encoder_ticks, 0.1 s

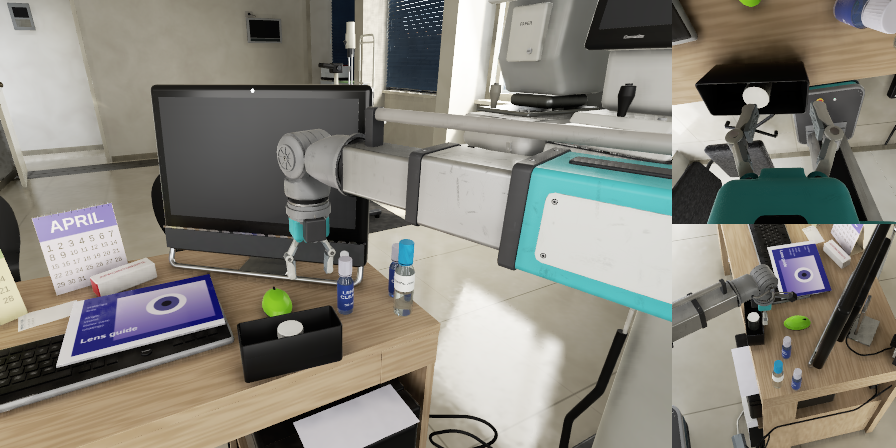R joints -18 89 89 0 -90 25, 675 209 144, 0 1 -100, -11 -99 -1, 50. Torso joints 590. Camera 134 418 465, 84 -40 -38, -43 -90 -1
1839,89,89,2053,1027,2331,50,590

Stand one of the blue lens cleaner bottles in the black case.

1884,96,96,2052,1027,2286,50,589
